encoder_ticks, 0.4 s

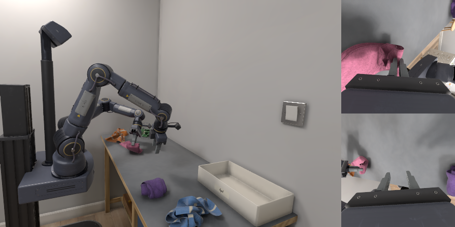R joints -13 24 -39 93 24 70 -27, 458 -268 910, 4 47 -88, -8 -88 -47, 44. L joints 34 60 63 92 -36 74 5, 438 77 828, -33 -49 -81, -46 -66 59, 5. Torso joints 410. Base. Camera 87 -1167 1231, 44 89 -14, 90 -44 4
1898,2316,1608,3109,2323,2850,1736,44,2439,2736,2768,3094,1636,2890,2103,5,410,0,0,2048

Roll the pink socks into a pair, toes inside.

1897,2315,1608,3108,2322,2852,1737,44,2525,2821,2798,3046,1705,2906,2049,2,409,0,0,2048
